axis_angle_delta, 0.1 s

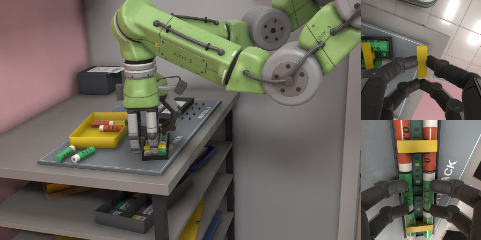R 427 -9 33, -12 -3 -99, -96 -23 13, 25, tips 18 -23 135, 18 18 131, -18 19 131, -18 -24 135. L 408 142 62, 0 0 -100, -23 97 0, 6, tips 19 12 145, 18 -10 145, -18 -5 145, -18 3 145. Base. Camera 117 1002 425, 23 -92 -32, -97 -23 -5

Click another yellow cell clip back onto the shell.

right position: 0.0 -0.3 1.3; rotation: -0.05 1.00 -0.05 0.7; gripper: 3.1; thumb: 0.0 -0.5 0.2; index: 0.0 0.1 0.0; middle: 0.0 0.1 0.0; ring: 0.0 -0.3 0.1
left position: 0.4 -1.2 0.0; rotation: 0.93 0.37 0.05 0.1; gripper: 0.0; thumb: 0.0 -3.7 -2.6; index: 0.0 5.0 -4.6; middle: 0.0 4.8 -4.6; ring: 0.0 -4.8 -4.7
base: 0.0 0.0 0.0
